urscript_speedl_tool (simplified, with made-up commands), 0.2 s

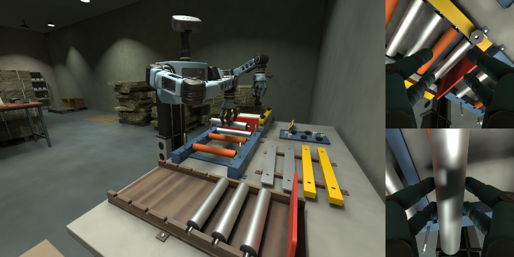R 194 247 937, -1 100 -1, -66 -1 -75, 29, tips 19 -22 130, 19 23 130, -19 23 131, -19 -22 130. L 450 119 1206, 0 100 0, 16 0 -99, 40, tips 19 28 131, 19 -28 131, -19 -28 131, -19 27 131. Base. Camera 379, -1 28 96, 100 3 0

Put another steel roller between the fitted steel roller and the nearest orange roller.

right: speedl(in_tool([-0.040, -0.168, 0.147, -0.01, 0.01, -0.47]), a=5)
right: rq_move(223)
right: set_thumb([0.000, 0.000, 0.000])
right: set_index([0.000, 0.000, 0.000])
right: set_middle([0.000, 0.000, 0.000])
right: set_ring([0.000, 0.000, 0.000])
left: speedl(in_tool([0.000, 0.000, 0.000, 0.00, 0.00, 0.00]), a=5)
left: rq_move(164)
left: set_thumb([0.000, 0.000, 0.000])
left: set_index([0.000, 0.000, 0.000])
left: set_middle([0.000, 0.000, 0.000])
left: set_ring([0.000, 0.000, 0.000])
set_base([0.000, 0.000, 0.00])
